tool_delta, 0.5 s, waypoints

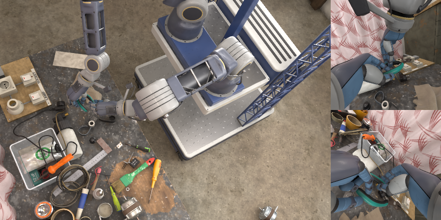R -146 1222 529, 5 100 -7, -81 0 -58, 7, tips 13 28 104, 17 48 105, 5 46 105, -10 44 102. L -91 1226 538, -61 65 46, 78 38 49, 1, tips 13 -30 104, 13 -50 105, 5 -37 59, -8 -34 52. Camera 1381, 15 91 39, 99 -16 0

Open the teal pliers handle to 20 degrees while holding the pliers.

R499500499500500500493t501535481i499479489m499489494r501496498 L506508501509495492499t501491497i502510497m500500496r500500497
